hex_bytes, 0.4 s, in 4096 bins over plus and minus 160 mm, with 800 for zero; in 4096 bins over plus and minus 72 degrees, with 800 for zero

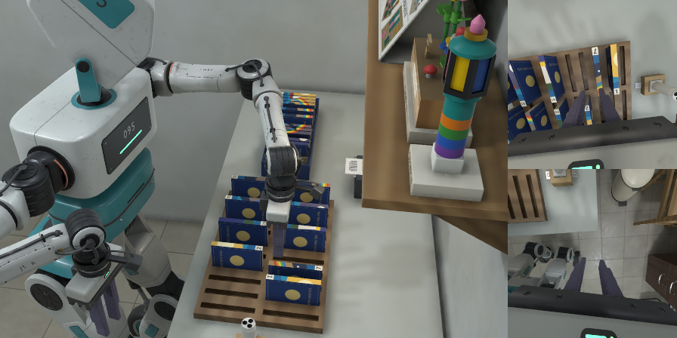R -310 1010 785, 0 100 0, -36 0 -93, 32. L 47 1055 1040, -1 100 1, -15 0 -99, 32. Base. Camera 1191, -1 62 79, 100 1 0

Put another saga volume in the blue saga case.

800800800800800800BFC83BAD18A1800800800BFB800800800
